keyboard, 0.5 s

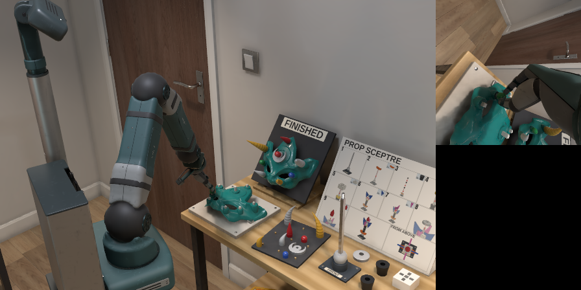R -89 1035 1698, 53 85 5, -37 17 91, 5, tips 16 32 124, 16 59 126, 6 45 62. Base. Camera 1906, -3 46 89, 100 6 0

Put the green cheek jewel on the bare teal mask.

> d1 w1 k3 e16 j12 x5 thumb 2 -1 0
